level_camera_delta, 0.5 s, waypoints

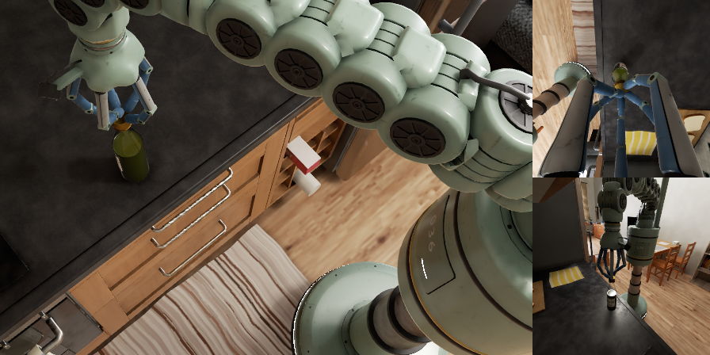R -146 825 450, -2 100 0, 16 0 99, 7, tips 0 1 183, 15 -5 190, 9 12 189, -8 12 189, -15 -5 189. Camera 1045, 9 92 39, 100 -10 0

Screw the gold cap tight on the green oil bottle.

R501500500500500500507t500504499i467511483m481474484r519474484l533511484
